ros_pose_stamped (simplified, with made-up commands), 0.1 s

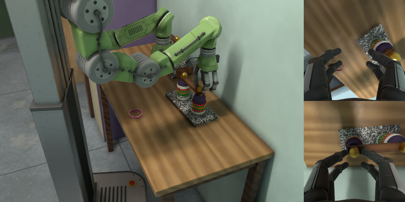R 480 30 947, 0 -1 -100, -31 95 -1, 32, tips 18 -24 147, 18 24 147, -18 24 146, -18 -24 146. L 320 167 940, 0 0 -100, 95 -30 0, 65, tips 18 41 146, 18 -40 146, -18 -41 147, -18 40 147. Base. Camera 202 -999 1617, 5 82 -58, 100 -7 -2
right_pose: {position: {x: 0.4795, y: 0.0296, z: 0.9474}, orientation: {x: 0.158, y: -0.988, z: 0.003, w: 0.000}}
right_gripper: {position: 0.0323}
right_thumb: {thumb_x: 0.0182, thumb_y: -0.0239, thumb_z: 0.1465}
right_index: {index_x: 0.0184, index_y: 0.0244, index_z: 0.1467}
right_middle: {middle_x: -0.0184, middle_y: 0.0242, middle_z: 0.1462}
right_ring: {ring_x: -0.0184, ring_y: -0.0236, ring_z: 0.1463}
left_pose: {position: {x: 0.3199, y: 0.1670, z: 0.9397}, orientation: {x: -0.805, y: -0.593, z: 0.000, w: 0.001}}
left_gripper: {position: 0.0653}
left_thumb: {thumb_x: 0.0183, thumb_y: 0.0410, thumb_z: 0.1463}
left_index: {index_x: 0.0184, index_y: -0.0403, index_z: 0.1464}
left_middle: {middle_x: -0.0184, middle_y: -0.0406, middle_z: 0.1466}
left_ring: {ring_x: -0.0184, ring_y: 0.0403, ring_z: 0.1465}
base: {forward: 0.0000, left: 0.0000, turn_left: 0.000}

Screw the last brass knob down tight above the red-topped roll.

right_pose: {position: {x: 0.4751, y: 0.0376, z: 0.9478}, orientation: {x: 0.392, y: -0.920, z: 0.003, w: 0.000}}
right_gripper: {position: 0.0327}
right_index: {index_x: 0.0184, index_y: 0.0245, index_z: 0.1467}
right_middle: {middle_x: -0.0184, middle_y: 0.0246, middle_z: 0.1463}
right_ring: {ring_x: -0.0184, ring_y: -0.0239, ring_z: 0.1464}
left_pose: {position: {x: 0.3200, y: 0.1669, z: 0.9397}, orientation: {x: -0.805, y: -0.593, z: 0.000, w: 0.001}}
left_gripper: {position: 0.0657}
left_thumb: {thumb_x: 0.0183, thumb_y: 0.0411, thumb_z: 0.1463}
left_index: {index_x: 0.0184, index_y: -0.0412, index_z: 0.1464}
left_middle: {middle_x: -0.0184, middle_y: -0.0398, middle_z: 0.1466}
left_ring: {ring_x: -0.0184, ring_y: 0.0398, ring_z: 0.1463}
